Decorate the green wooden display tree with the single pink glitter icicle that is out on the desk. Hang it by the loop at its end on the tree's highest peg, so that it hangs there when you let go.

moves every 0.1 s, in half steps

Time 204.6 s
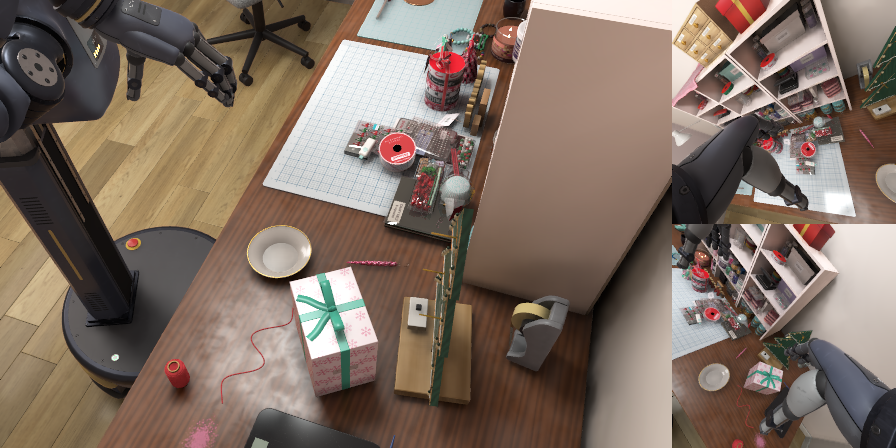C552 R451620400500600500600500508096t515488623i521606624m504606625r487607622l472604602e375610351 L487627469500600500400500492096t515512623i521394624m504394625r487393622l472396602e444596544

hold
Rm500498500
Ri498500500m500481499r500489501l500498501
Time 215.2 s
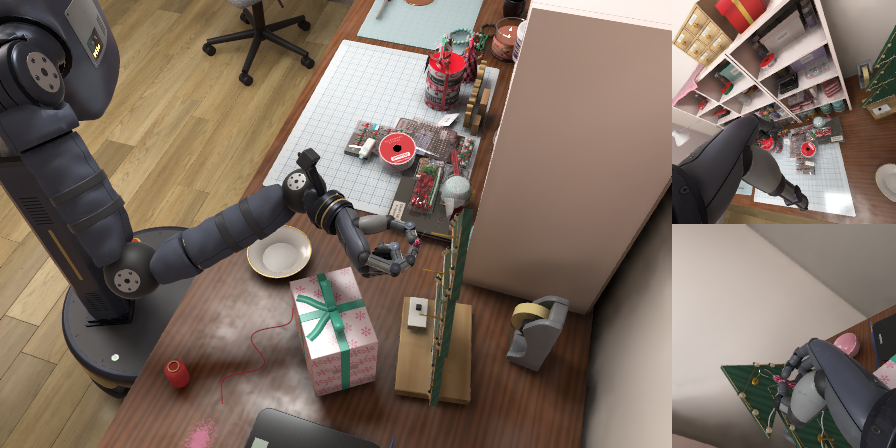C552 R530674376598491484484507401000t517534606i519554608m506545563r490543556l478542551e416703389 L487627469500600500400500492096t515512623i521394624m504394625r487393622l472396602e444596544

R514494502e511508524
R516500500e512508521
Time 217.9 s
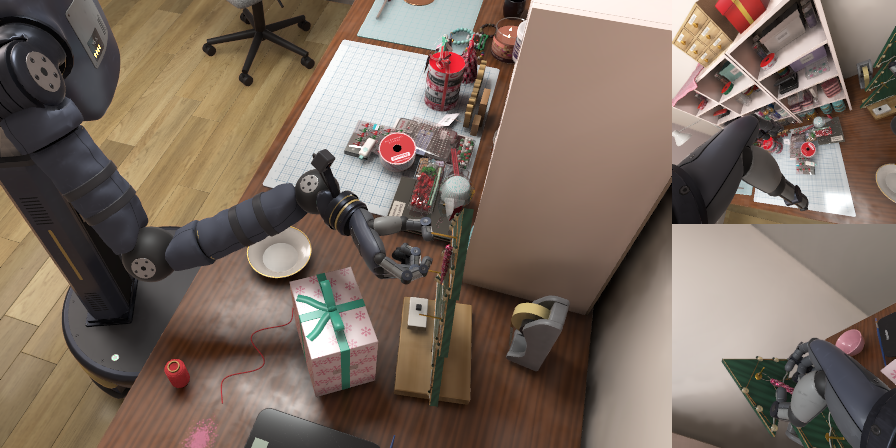C552 R534674376598491484484507401015t517526606i517568607m506543574r490541565l479539559e419707399 L488627469500600500400500492096t515512623i521394624m504394625r487393622l472396602e444597544

R443494509
R435492511r500499501e450516489
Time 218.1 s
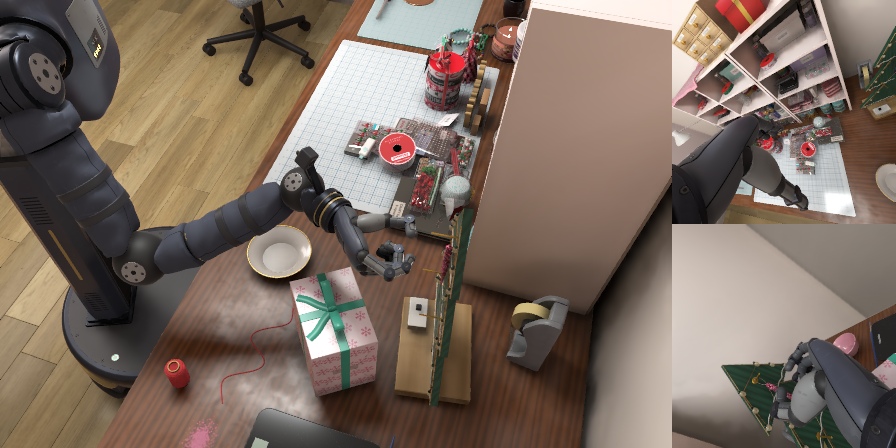C552 R527674377598491484484507401015t517526606i517568607m506543574r490540566l479539559e415709398 L488627469500600500400500492096t515512623i521394624m504394625r487393622l472396602e444597544

R433492512e448514485
R441494509
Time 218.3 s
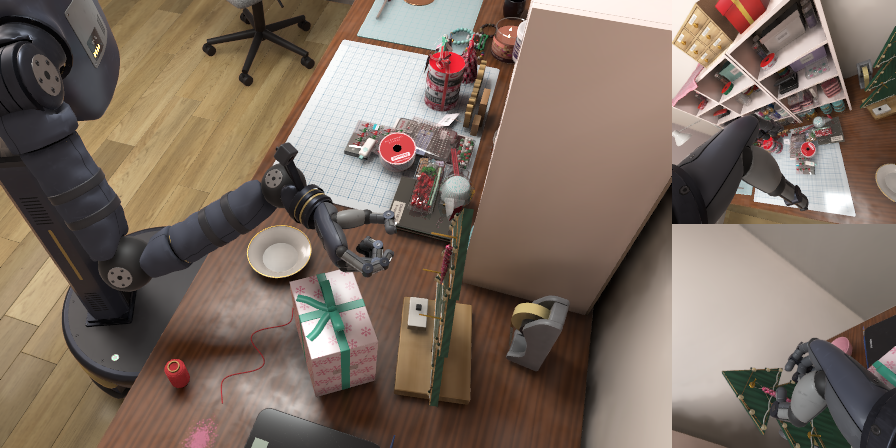C552 R520673378598491484484507401015t517526606i517568607m506543574r490540566l479539559e409711397 L487627469500600500400500492096t515512623i521394624m504394625r487393622l472396602e444596544

R455496508
R473496504
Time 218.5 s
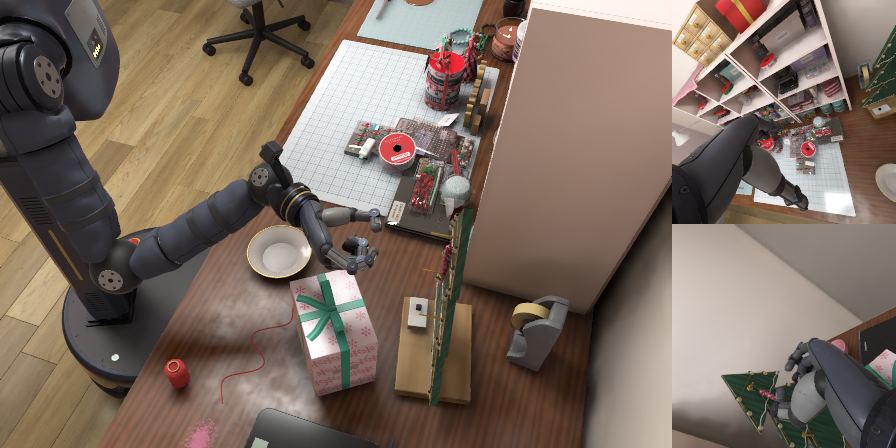C552 R515673379598491484484507401015t517526606i517568607m506543574r490540566l479539559e405712396 L487627469500600500400500492096t515512623i521394624m504394625r487393622l472396602e444596544

hold
R498500501
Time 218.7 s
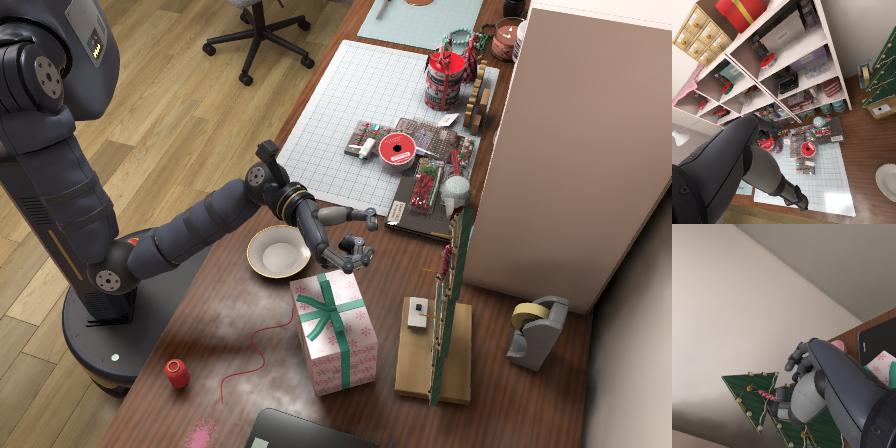C552 R515672379598491484484507401015t517526606i517568607m506543574r490540566l479539559e404712396 L487627469500600500400500492096t515512623i521394624m504394625r487393622l472396602e444596544

hold
hold
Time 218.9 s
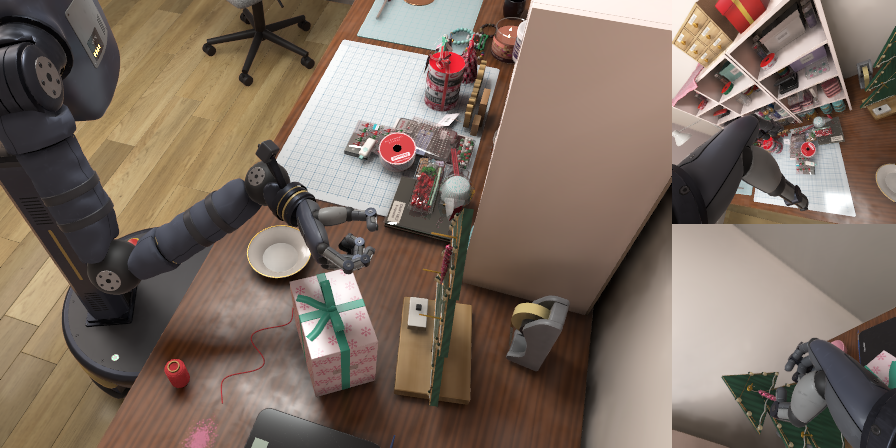C552 R515672379598491484484507401015t517526606i517568607m506543574r490540566l479539559e404712396 L488627469500600500400500492096t515512623i521394624m504394625r487393622l472396602e444596544

hold
hold
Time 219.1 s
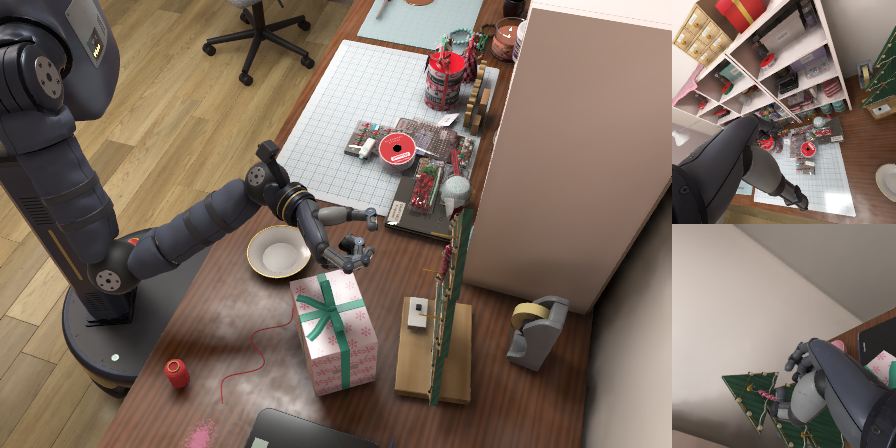C552 R515672379598491484484507401015t517526606i517568607m506543574r490540566l479539559e404712396 L487627469500600500400500492096t515512623i521394624m504394625r487393622l472396602e444596544

hold
hold
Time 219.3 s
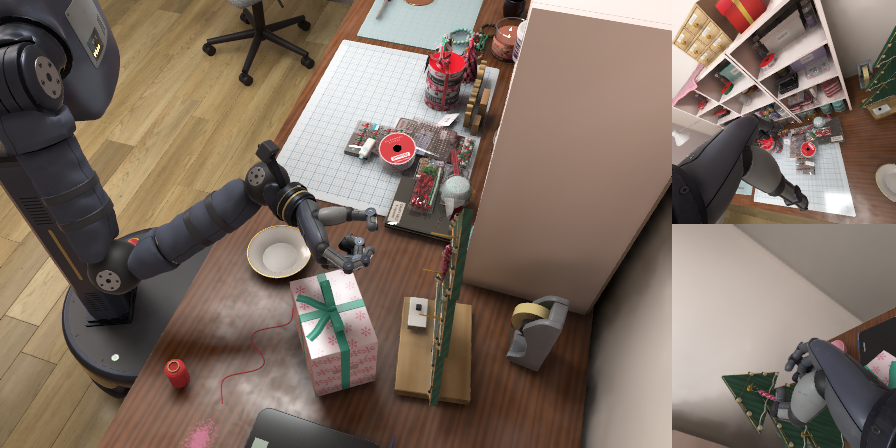C552 R515672379598491484484507401015t517526606i517568607m506543574r490540566l479539559e404712396 L487627469500600500400500492096t515512623i521394624m504394625r487393622l472396602e444596544

R500500500
done
